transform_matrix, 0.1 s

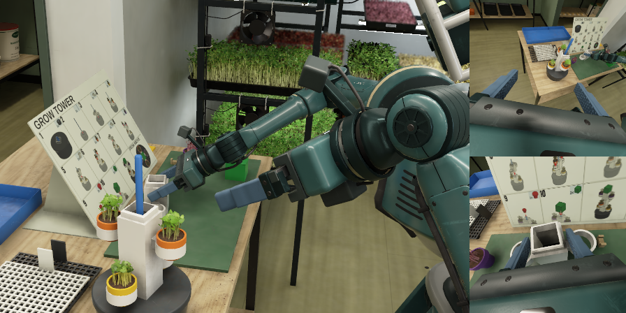R 566 -410 70, 84 -1 -54, 0 -100 0, 68. L 384 271 439, 63 -54 -56, -66 -75 0, 110. Base. Camera 447 863 737, -5 -91 -41, -100 3 4
right matrix: 0.536 -0.005 0.844 0.566 -0.001 -1.000 -0.005 -0.410 0.844 0.002 -0.536 0.070; gripper: 0.068
left matrix: 0.420 -0.657 0.626 0.384 -0.371 -0.754 -0.543 0.271 0.828 -0.004 -0.560 0.439; gripper: 0.110
base: 0.000 0.000 0.000

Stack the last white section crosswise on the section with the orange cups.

right matrix: 0.535 -0.004 0.845 0.567 0.000 -1.000 -0.005 -0.410 0.845 0.003 -0.535 0.070
left matrix: 0.420 -0.657 0.626 0.384 -0.371 -0.754 -0.542 0.271 0.828 -0.005 -0.560 0.439
